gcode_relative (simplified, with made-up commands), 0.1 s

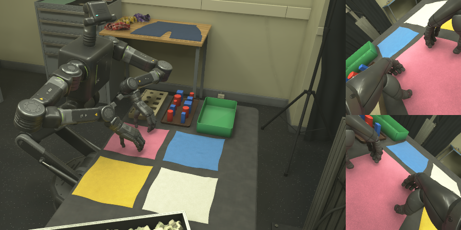R 363 -264 22, -2 14 -99, 98 22 1, 60, tips 15 9 124, 21 84 126, 4 84 125, -12 85 122, -28 87 109. L 364 -104 22, -2 -13 -99, -97 23 -1, 59, tips 15 -10 124, 21 -84 125, 4 -85 125, -12 -85 122, -28 -87 109. Base. Camera 812 -1431 932, -19 84 -51, 97 24 4

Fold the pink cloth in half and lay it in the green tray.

T1 G91 G1 X-0.3 Y0.1 Z-1.8 A0.0 B0.0 C0.0 S60.2
T2 G91 G1 X0.1 Y-0.4 Z-1.7 A0.0 B0.0 C0.0 S59.9
